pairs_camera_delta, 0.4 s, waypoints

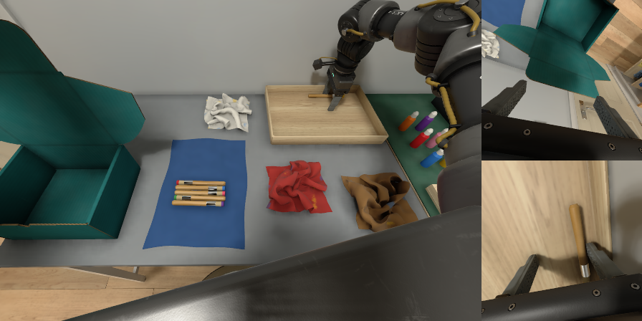R 333 -231 760, 0 51 86, 0 -86 51, 78. L -380 -192 192, -22 22 95, -96 14 -26, 110. Base. Head -14 55. Camera 513, 0 -57 -82

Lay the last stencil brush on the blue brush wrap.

R: position x=-1 y=-1 z=-1 grip=-8 | L: position x=+0 y=+0 z=+0 | base forward=+0 left=+0 turn_left=+0.0
